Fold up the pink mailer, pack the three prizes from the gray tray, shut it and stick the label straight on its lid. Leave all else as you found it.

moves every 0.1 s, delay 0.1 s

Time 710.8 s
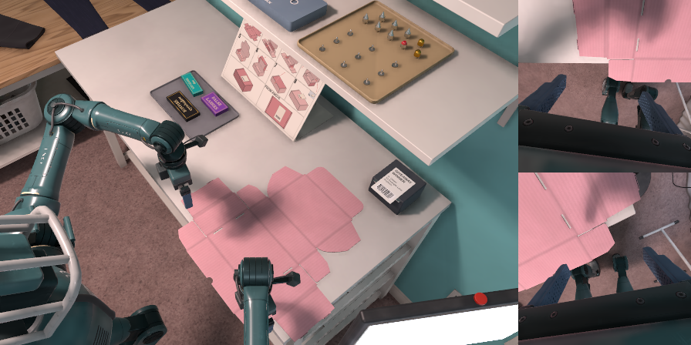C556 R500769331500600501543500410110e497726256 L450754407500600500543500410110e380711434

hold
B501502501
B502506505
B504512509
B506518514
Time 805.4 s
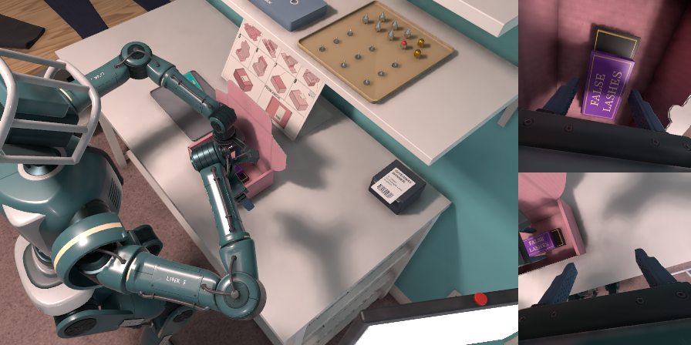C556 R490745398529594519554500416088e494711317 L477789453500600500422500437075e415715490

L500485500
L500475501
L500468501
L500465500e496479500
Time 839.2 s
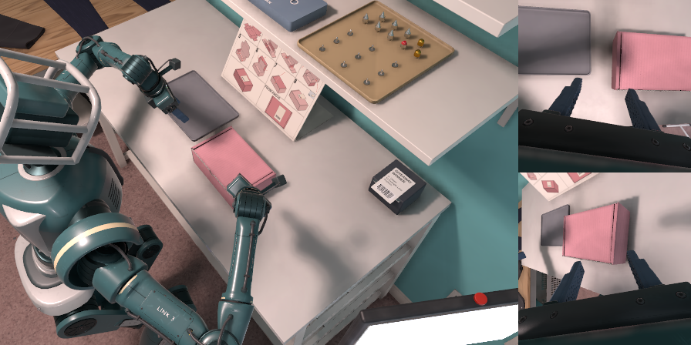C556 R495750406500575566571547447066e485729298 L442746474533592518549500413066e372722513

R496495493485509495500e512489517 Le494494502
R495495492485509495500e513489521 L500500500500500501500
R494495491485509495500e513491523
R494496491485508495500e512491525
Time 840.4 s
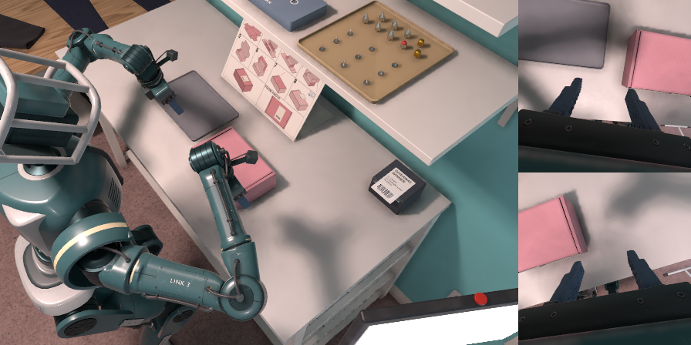C556 R490745397529594518553500415066e495718319 L439745477529594518554500416066e371720513

B499501511
B499503528
L499500501 B498504544
B498505552
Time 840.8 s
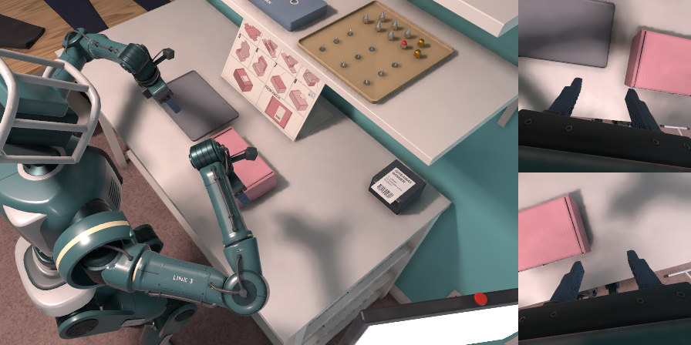C556 R488745404528594520558500419066e499718329 L433745480527594520558500419066e360720513

B498505550
B499504538
B499502520
hold
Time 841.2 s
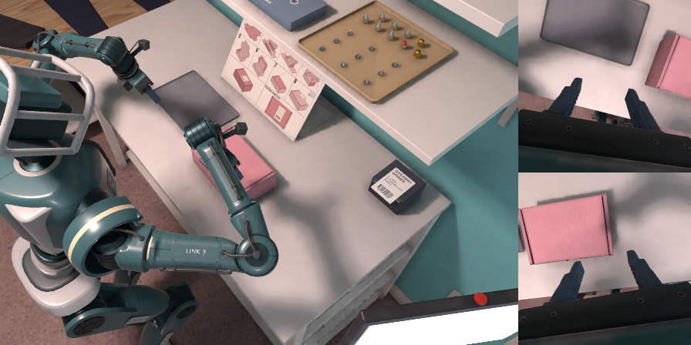C556 R482745419525594523569500427066e503718344 L417745488525594523569500427066e343720511

hold
hold
hold
hold
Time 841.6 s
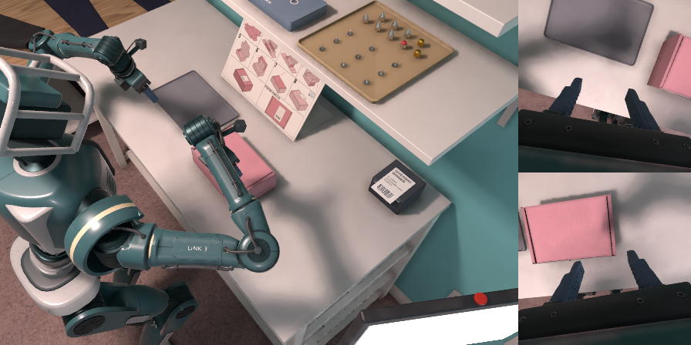C556 R482745419525594523569500427066e502718344 L417745488525594523569500427066e343720511

hold
R500500500495481496500
R503500500491465491497
R517501498492472487500
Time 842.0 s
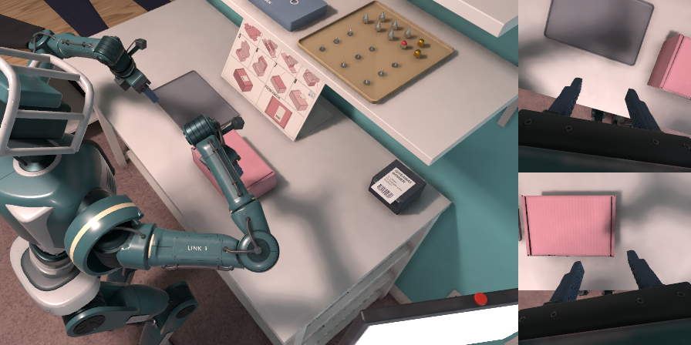C556 R482745419525594524585490448064e502718343 L417745488525594523569500427066e343720511

R533503497496485485500
R540504496499491484500
R541503496499493484496
R540503497499493484500
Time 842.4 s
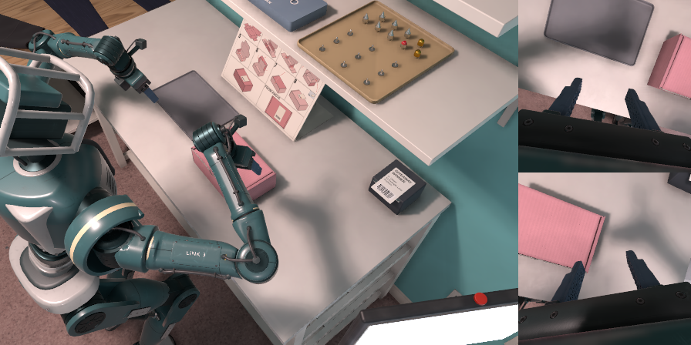C556 R498746418542587526588468465059e501719336 L417745488525594523569500427066e343720511

R540503497499493483500
R540502496499493483500
R539502497499492484496
R539502497499492484500
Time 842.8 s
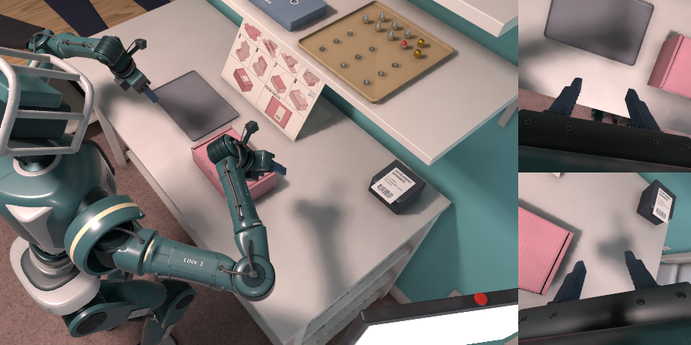C556 R516747417559575530580446475055e500721328 L417745488525594523569500427066e343720511

R539502497500493484500
R539502497500493484500
R539502497499492484496
R539502497499492483500
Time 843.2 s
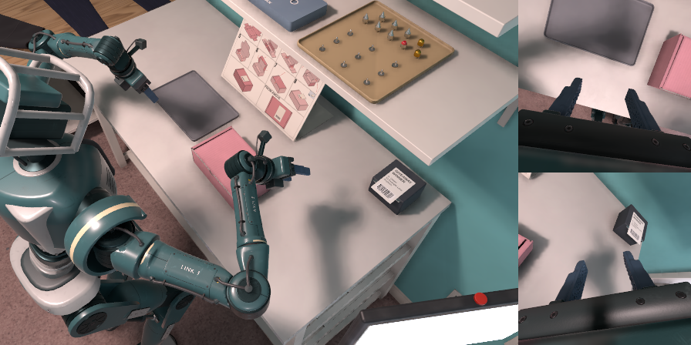C556 R534748416572559537567428484051e497723320 L417745488525594523569500427066e343720511

R538502498500492484497e494500487
R538502498500492484500
R538501498500493484500
R537502498500493484500
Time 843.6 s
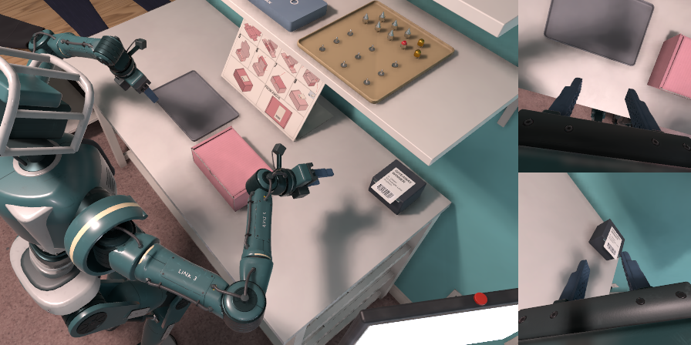C556 R551749415580540545549413492048e495724316 L417745488525594523569500427066e343720511

R538501498499492484496
R537501497499492484500
R537501498500492484500
R537501498500492484500
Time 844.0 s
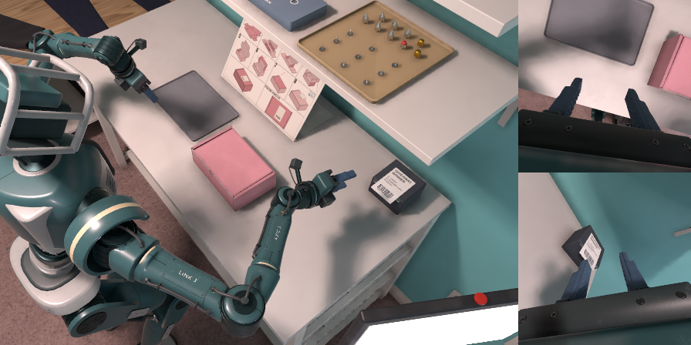C556 R567749414582521554526404497044e494727315 L417745488525594523569500427066e343720511

R536501498500493484496
R533500499500493485500
R531500501500493486500
R521502500500495491500
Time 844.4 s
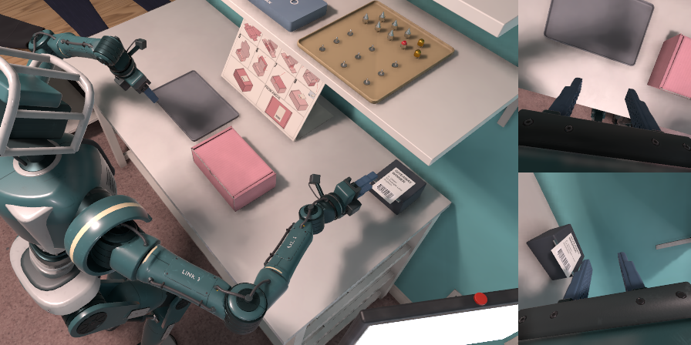C556 R582749413578502563503400500040e495734320 L417745488525594523569500427066e343720511

R508503499500498497500
hold
R500499500
R501501500501500500497
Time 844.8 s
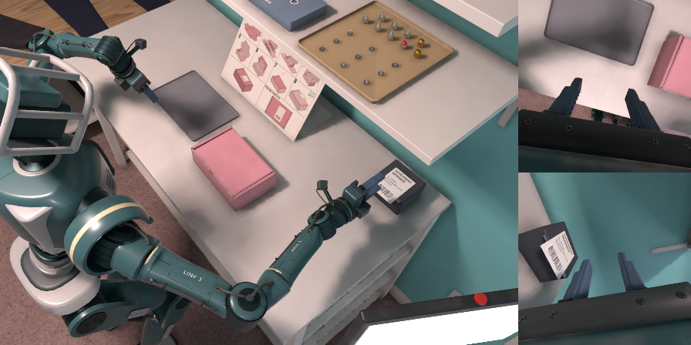C556 R584750413577500564500400500040e495736320 L417745488525594523569500427066e343720511

R501511500
R501525501500500500495
R502534502e495526509
R502535502500500500497
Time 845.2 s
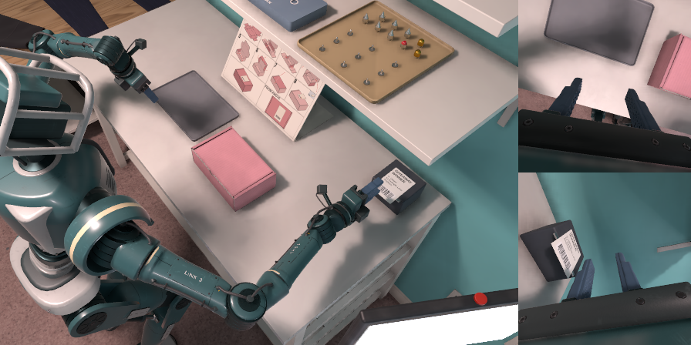C556 R585759413577500564500400500034e494744323 L417745488525594523569500427066e343720511

R503536502
R505534503500500500495
R511528508
R519518514500500500494
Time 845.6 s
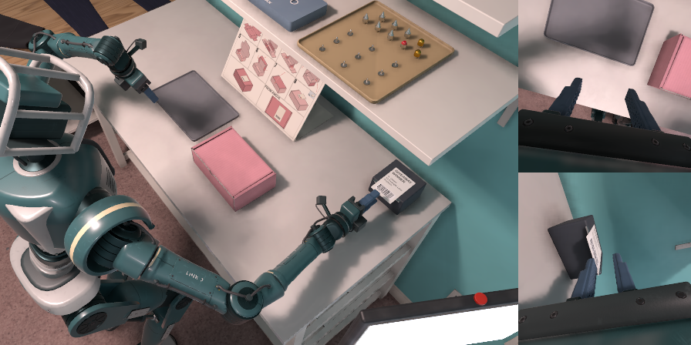C556 R588774415577500564500400500026e492753331 L417745488525594523569500427066e343720511

R518509515
R512502510
R506500504
hold
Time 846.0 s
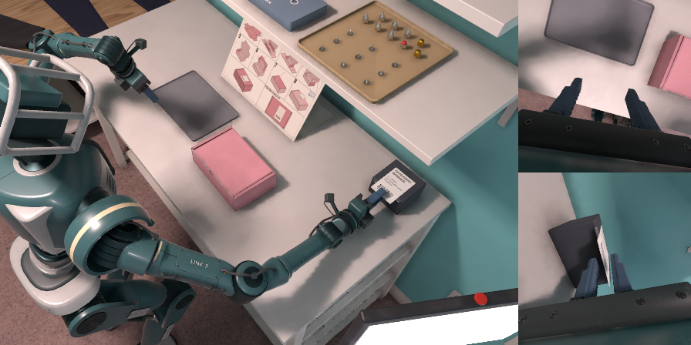C556 R593776420577500564500400500020e495752341 L417745488525594524569500427066e343720511

hold
R500499500500500500480
hold
hold
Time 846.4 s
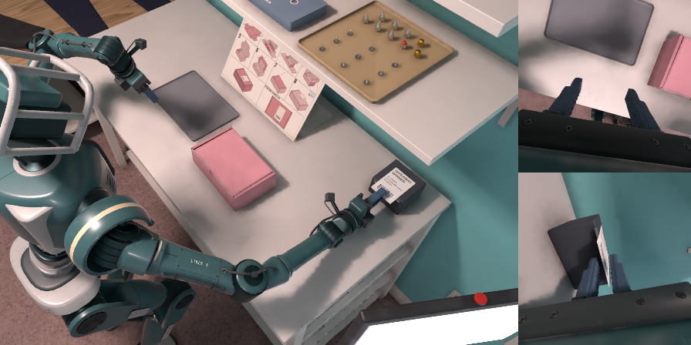C556 R593776420577500564500400500008e495752341 L417745488525594523569500427066e343720511

hold
hold
hold
R499497499
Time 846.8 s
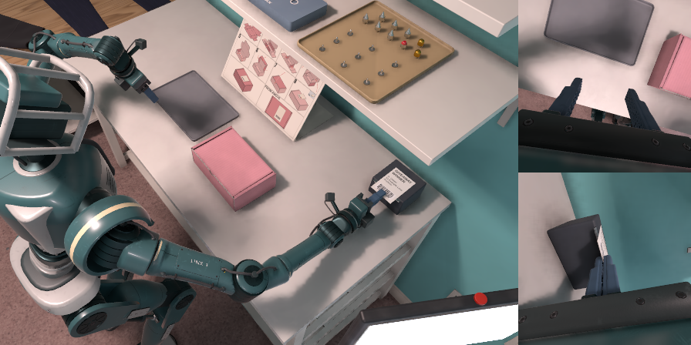C556 R593776420577500564500400500000e495752341 L417745488525594523569500427066e343720511

R498492498
R496485496
R494478496
R495471496
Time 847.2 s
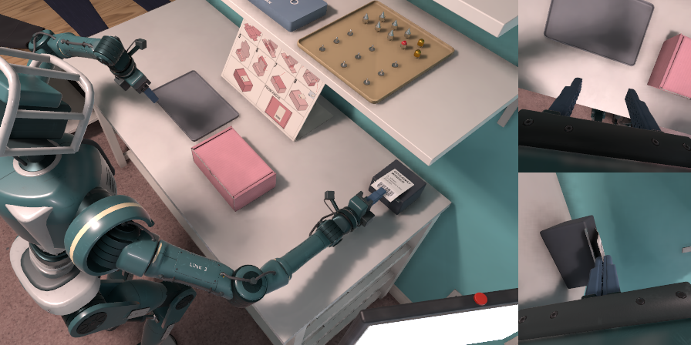C556 R592769418577500564500400500000e494752336 L417745488525594523569500427066e343720511

R492468499
R479478506500499499500e504479480
R464491514500498499500
R456499518500498500500
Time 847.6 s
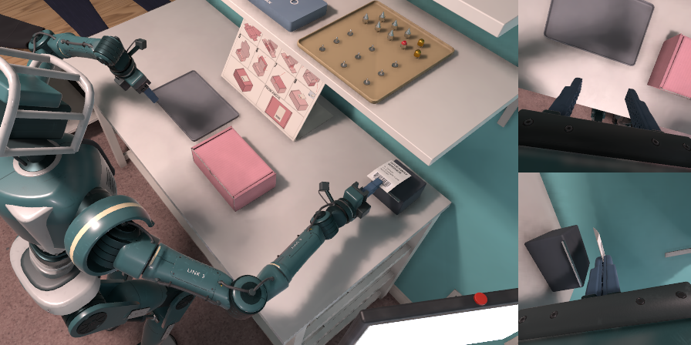C556 R583760421576499565499400500000e494746327 L417745488525594523569500427066e343720511

R453499520500498501500
R451498521500498501500
R451498521500498500500
R451498521500498500500
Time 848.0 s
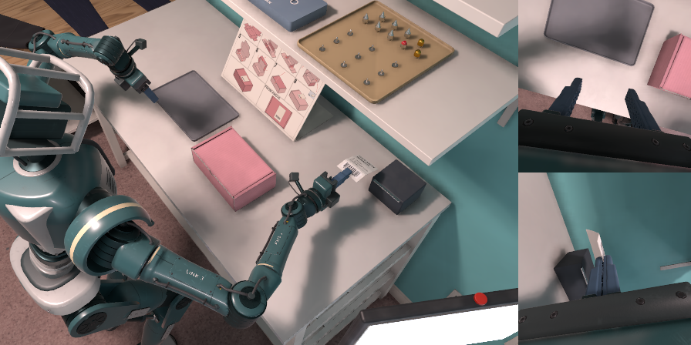C556 R561759430574500567500400500000e494744324 L417745488525594523569500427066e343720511

R451497522500497500500e501500503
R451497522e502502507
R451497522501498500500e502505510
R451497522500497500500e501509512
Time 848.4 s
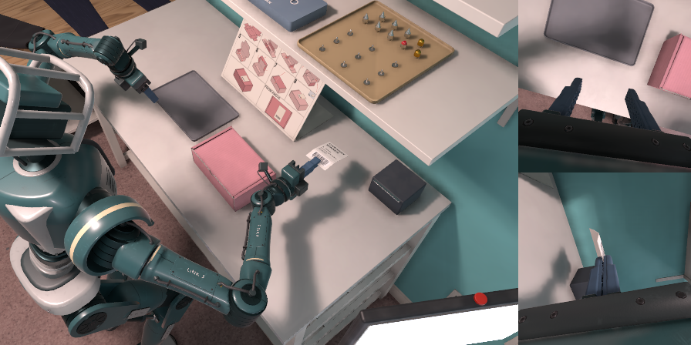C556 R539758439572500570500400500000e495745326 L417745488525594523569500427066e343720511

R451496522500497500500e501510515
R451497521500497500500
R451497521
R451498521500498500500
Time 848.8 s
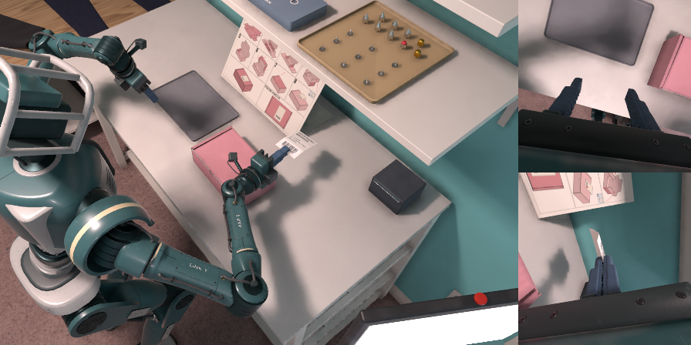C556 R517757448569501572500400500000e495750334 L417745488525594523569500427066e343720511

R451498522501497500500
R451497522e496517532
R451497521500498499500e495515536
R451496521500498499500e492516537
